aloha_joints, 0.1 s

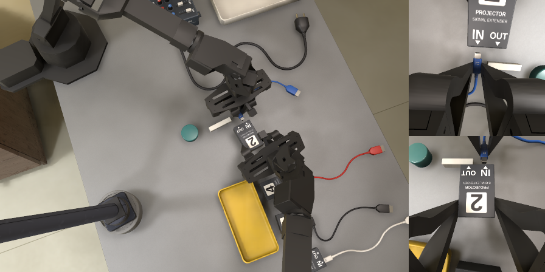R joints 49 29 91 38 41 110, 354 -12 45, -4 56 -83, 100 6 0, 45. L joints 51 29 83 5 62 138, 364 76 48, 1 -14 -99, -100 0 -1, 10. Camera 153 -141 920, 12 22 -97, 88 -48 0
[0.881, 0.502, 1.453, 0.091, 1.077, 2.412, 0.15, 0.850, 0.500, 1.591, 0.657, 0.712, 1.926, 0.68]

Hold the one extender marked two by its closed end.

[0.884, 0.508, 1.444, 0.091, 1.081, 2.415, 0.07, 0.850, 0.500, 1.590, 0.657, 0.712, 1.926, 0.53]
